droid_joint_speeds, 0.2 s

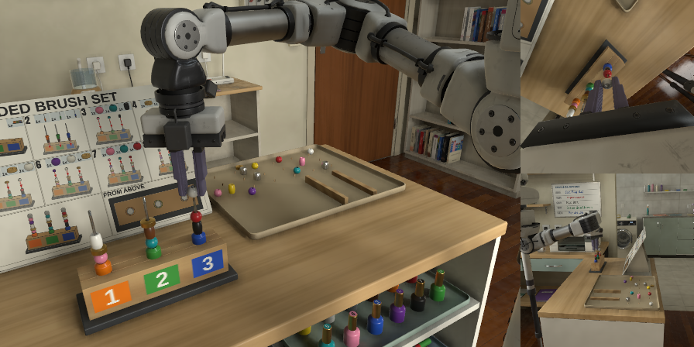R joints 8 106 -84 112 107 -91 139, 535 337 165, 1 -2 -100, -57 -82 1, 18. Torso joints 656. Base. Camera -18 516 426, 81 -44 -39, -49 -87 -3

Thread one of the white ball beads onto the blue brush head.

[-0.01, -0.13, -0.15, 0.09, -0.17, 0.11, 0.06, 0.88, -0.001, 0.000, 0.000, 0.00]
